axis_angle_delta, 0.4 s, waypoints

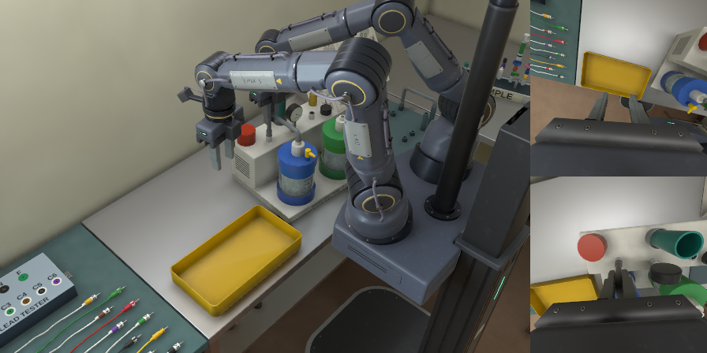R 476 90 223, 0 0 -100, -10 -100 0, 11. L 350 378 324, -1 0 -100, 17 -99 0, 39. Base. Camera -383 999 1121, 52 -54 -66, -72 -70 0

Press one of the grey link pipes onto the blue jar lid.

right position: 0.0 0.0 0.2; rotation: -0.37 0.22 0.90 0.4; gripper: 2.7
left position: 0.0 -0.1 0.0
base: 0.0 0.1 0.1
